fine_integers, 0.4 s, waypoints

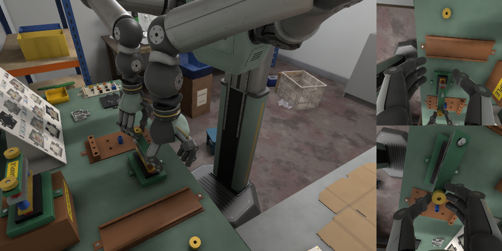R 469 -15 140, 5 1 -100, 97 22 5, 26, tips 0 -24 145, 23 20 146, 0 21 147, -23 20 146. L 498 220 182, -4 1 -100, 98 -21 -4, 52, tips 0 36 145, 23 -34 146, 0 -34 147, -23 -34 146. Base. Camera 750 564 600, -54 -61 -58, -75 66 0
46886,-1532,14022,19396,24304,521,2647,0,-2357,14513,2303,1988,14649,0,2060,14725,-2303,2003,14640,49839,22020,18247,-24173,-19516,316,5225,0,3583,14507,2303,-3421,14630,0,-3412,14652,-2303,-3370,14611,0,0,0

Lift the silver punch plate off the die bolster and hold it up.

46892,-1527,14033,18947,24665,503,740,0,1396,12458,2303,-7,13919,0,-226,13874,-2303,80,13908,49834,22030,18246,-24172,-19515,311,5299,0,3624,14511,2303,-3459,14635,0,-3374,14659,-2303,-3400,14613,-15,-4,-2
